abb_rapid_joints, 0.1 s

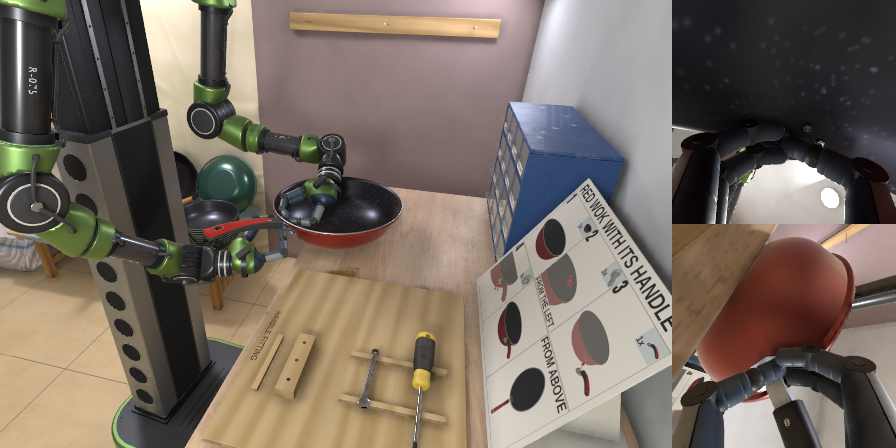R joints -66 -25 75 54 52 -86, 295 39 941, 49 77 40, -81 24 54, 0, tips 0 -7 130, 12 1 128, -12 8 131. L joints 5 -17 103 -118 80 -5, 301 39 954, -46 -79 -41, 89 -39 -24, 0, tips 0 7 129, 12 -9 131, -12 -3 129. Torso joints 753. Base. Camera 699 -742 1439, -29 82 -49, 94 34 2
T_ROB_R: MoveAbsJ [-66.0,-24.8,74.7,54.2,52.4,-86.5], vmax, fine, tool0;
T_ROB_R: g_MoveTo 0.0;
T_ROB_R: Set_thumb [0.0,-7.2,129.8];
T_ROB_R: Set_index [11.5,1.5,128.4];
T_ROB_R: Set_middle [-11.5,8.5,131.1];
T_ROB_L: MoveAbsJ [4.8,-17.5,103.1,-117.6,79.6,-4.7], vmax, fine, tool0;
T_ROB_L: g_MoveTo 0.0;
T_ROB_L: Set_thumb [0.0,7.4,129.0];
T_ROB_L: Set_index [11.5,-8.6,131.0];
T_ROB_L: Set_middle [-11.5,-2.6,128.5];
Set_torso [753.4];
Set_base [0.0,0.0,0.0];

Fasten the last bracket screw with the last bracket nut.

T_ROB_R: MoveAbsJ [-65.9,-24.8,74.9,54.3,52.2,-86.6], vmax, fine, tool0;
T_ROB_R: Set_thumb [0.0,0.0,125.2];
T_ROB_R: Set_index [11.5,0.9,127.9];
T_ROB_R: Set_middle [-11.5,-0.2,126.4];
T_ROB_L: MoveAbsJ [7.9,-15.5,95.4,-100.5,85.9,-31.0], vmax, fine, tool0;
T_ROB_L: Set_thumb [0.0,0.9,125.1];
T_ROB_L: Set_index [11.5,-1.5,126.9];
T_ROB_L: Set_middle [-11.5,-1.6,127.9];
Set_base [-0.1,0.0,0.0];
